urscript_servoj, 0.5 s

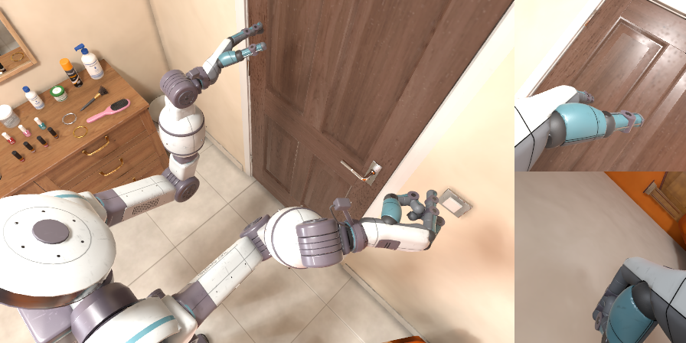R joints 81 -8 22 125 -26 -88 60, 694 -424 1559, 99 11 -11, 12 -99 5, 0, tips 30 55 100, 26 60 154, 8 55 93. L joints 66 3 1 122 10 -81 69, 768 158 1482, 72 -66 -21, -69 -67 -27, 88, tips 97 -55 136, 34 -161 136, 6 -166 145. Torso joints 520. Camera 229 -407 2215, 33 36 -87, 73 -68 0
servoj([1.4162, -0.1371, 0.3904, 2.1758, -0.4616, -1.5445, 1.0478]) # right
rq_move(255) # right
set_thumb([0.030, 0.055, 0.100]) # right
set_index([0.026, 0.060, 0.154]) # right
set_middle([0.008, 0.055, 0.093]) # right
servoj([1.1593, 0.0461, 0.0237, 2.1286, 0.1785, -1.4219, 1.2033]) # left
rq_move(66) # left
set_thumb([0.097, -0.055, 0.136]) # left
set_index([0.034, -0.161, 0.136]) # left
set_middle([0.006, -0.166, 0.145]) # left
set_torso([0.520])

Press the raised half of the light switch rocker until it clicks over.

set_thumb([0.030, 0.055, 0.099]) # right
set_index([0.026, 0.059, 0.153]) # right
rq_move(205) # left
set_thumb([0.079, -0.123, 0.095]) # left
set_index([0.035, -0.145, 0.139]) # left
set_middle([0.006, -0.170, 0.141]) # left
